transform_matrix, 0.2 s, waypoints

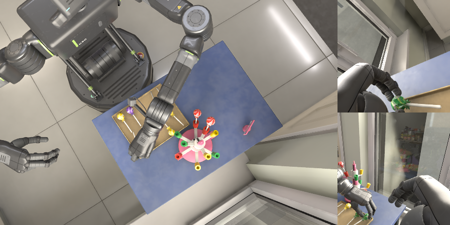R 402 -330 1063, 22 63 -74, 93 8 35, 47, tips 15 16 124, 23 77 126, 7 78 125, -10 40 66, -21 39 60. L 565 -150 840, 14 -18 -97, -21 96 -21, 20, tips 15 -29 124, 24 -64 126, 6 -64 125, -10 -42 56, -22 -42 51. Camera 667 -87 1899, -13 10 -99, 67 74 -1
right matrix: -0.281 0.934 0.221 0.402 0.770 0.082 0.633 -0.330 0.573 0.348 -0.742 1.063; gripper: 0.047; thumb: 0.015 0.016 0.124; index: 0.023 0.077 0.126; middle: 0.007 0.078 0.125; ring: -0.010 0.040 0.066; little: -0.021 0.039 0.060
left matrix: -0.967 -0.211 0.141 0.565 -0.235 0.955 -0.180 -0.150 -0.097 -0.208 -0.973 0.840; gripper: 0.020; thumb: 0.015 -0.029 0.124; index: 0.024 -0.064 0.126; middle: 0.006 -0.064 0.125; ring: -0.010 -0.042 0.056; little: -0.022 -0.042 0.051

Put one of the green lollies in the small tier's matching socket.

right matrix: -0.281 0.934 0.221 0.401 0.770 0.082 0.633 -0.330 0.573 0.348 -0.742 1.063; index: 0.024 0.077 0.126; middle: 0.007 0.078 0.126
left matrix: -0.852 -0.209 0.479 0.576 -0.307 0.942 -0.137 -0.127 -0.423 -0.264 -0.867 0.898; gripper: 0.006; thumb: 0.016 -0.042 0.120; index: 0.023 -0.058 0.123; middle: 0.006 -0.059 0.123; ring: -0.011 -0.042 0.056; little: -0.021 -0.042 0.051
